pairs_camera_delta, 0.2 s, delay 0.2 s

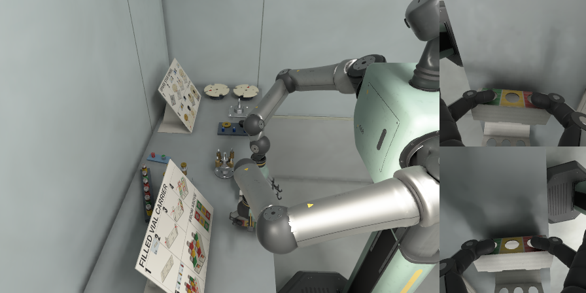R 145 188 1239, -2 83 55, 98 13 -17, 47, tips 0 -33 128, 23 102 130, 0 32 131, -23 102 130. L 109 294 1103, 3 73 68, -99 -10 14, 48, tips 0 34 129, 23 -102 129, 0 -32 130, -23 -102 129. Base. Camera 1808, -1 -79 -62

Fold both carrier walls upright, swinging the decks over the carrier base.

R: position x=-5 y=+13 z=-17 rotation rx=-0.8 ry=-0.1 rz=+0.1 grip=+1 thumb thumb_x=+0 thumb_y=+0 thumb_z=+0 index index_x=+0 index_y=+0 index_z=+0 middle middle_x=+0 middle_y=+1 middle_z=+1 ring ring_x=+0 ring_y=+0 ring_z=+0 | L: position x=+4 y=-13 z=+17 rotation rx=+0.8 ry=+0.0 rz=-0.1 grip=-1 thumb thumb_x=+0 thumb_y=-1 thumb_z=+0 index index_x=+0 index_y=+0 index_z=+0 middle middle_x=+0 middle_y=+0 middle_z=+0 ring ring_x=+0 ring_y=+0 ring_z=+0
